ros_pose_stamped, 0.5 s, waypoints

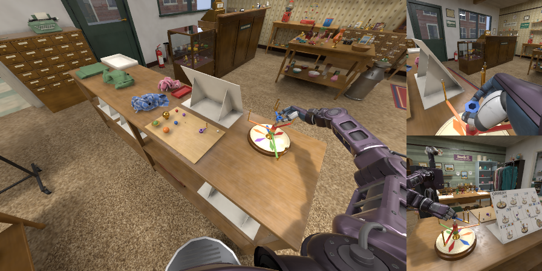R 567 -469 165, 31 61 -73, 94 -31 15, 10, tips 14 24 104, 13 54 106, 6 38 53, -9 36 47, -18 35 43. Base. Head -10 47. Camera 129 -18 590, 67 -12 -73, -17 -98 0
pose: {position: {x: 0.5674, y: -0.4691, z: 0.1653}, orientation: {x: -0.737, y: -0.568, z: -0.332, w: 0.155}}
gripper: {position: 0.0095}
thumb: {thumb_x: 0.0142, thumb_y: 0.0239, thumb_z: 0.1042}
index: {index_x: 0.0126, index_y: 0.0544, index_z: 0.1055}
middle: {middle_x: 0.0055, middle_y: 0.0378, middle_z: 0.0529}
ring: {ring_x: -0.0086, ring_y: 0.0359, ring_z: 0.0467}
little: {little_x: -0.0181, little_y: 0.0346, little_z: 0.0426}
base: {forward: 0.0000, left: 0.0000, turn_left: 0.000}
head: {pan: -0.174, tilt: 0.820}

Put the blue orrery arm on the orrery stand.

pose: {position: {x: 0.5676, y: -0.4690, z: 0.1379}, orientation: {x: -0.737, y: -0.568, z: -0.333, w: 0.154}}
gripper: {position: 0.0000}
thumb: {thumb_x: 0.0150, thumb_y: 0.0520, thumb_z: 0.0922}
index: {index_x: 0.0185, index_y: 0.0243, index_z: 0.0904}
ring: {ring_x: -0.0089, ring_y: 0.0353, ring_z: 0.0472}
little: {little_x: -0.0178, little_y: 0.0346, little_z: 0.0427}
base: {forward: 0.0001, left: -0.0001, turn_left: 0.000}
